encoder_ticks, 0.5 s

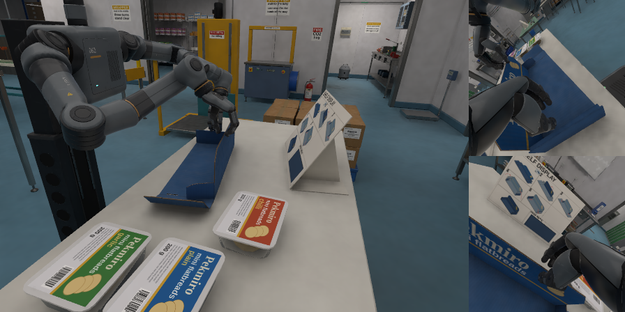R joints 42 42 -47 118 27 -90 65, 572 -84 175, 0 0 -100, 100 -2 0, 19, tips 16 29 123, 25 65 124, 6 64 124, -14 65 121. L joints 46 74 -55 115 107 -56 -51, 488 170 97, 0 0 -100, 0 100 0, 26, tips 17 -26 123, 25 -68 124, 6 -68 125, -14 -68 121. Torso joints 714. Base. Camera 716 -943 476, -11 90 -42, 99 13 3
2523,2528,1508,3393,2357,1020,2792,19,16,29,123,25,65,124,6,64,124,-14,65,121,2566,2888,1421,3354,3264,1409,1468,26,17,-26,123,25,-68,124,6,-68,125,-14,-68,121,714,0,0,2048

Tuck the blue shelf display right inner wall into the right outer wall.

2361,2744,1733,3527,2621,1204,2464,16,17,31,124,25,64,124,6,63,125,-14,63,121,2595,2784,1370,3367,3139,1440,1598,26,17,-25,123,25,-68,124,6,-69,125,-14,-68,122,714,0,0,2048
